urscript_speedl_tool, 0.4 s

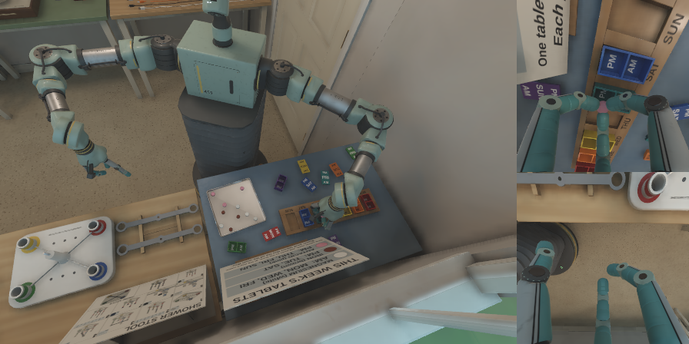R -532 860 444, 0 100 0, -98 0 21, 62, tips 0 -85 146, 13 8 147, -14 8 147. L 329 910 288, 0 100 0, -86 0 51, 12, tips 0 14 131, 12 -7 131, -12 -7 131. Base. Camera 959, 7 88 47, 100 -7 0

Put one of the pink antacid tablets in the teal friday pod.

speedl(in_tool([0.000, 0.000, 0.000, 0.00, 0.00, 0.00]), a=5) # right
rq_move(145) # right
set_thumb([0.000, 0.000, 0.000]) # right
set_index([0.000, 0.000, 0.000]) # right
set_middle([0.000, 0.000, 0.000]) # right
speedl(in_tool([0.001, -0.001, 0.011, 0.00, 0.00, 0.00]), a=5) # left
rq_move(255) # left
set_thumb([0.000, 0.000, 0.000]) # left
set_index([0.000, 0.000, 0.000]) # left
set_middle([0.000, 0.000, 0.000]) # left
set_base([0.000, 0.000, 0.000])
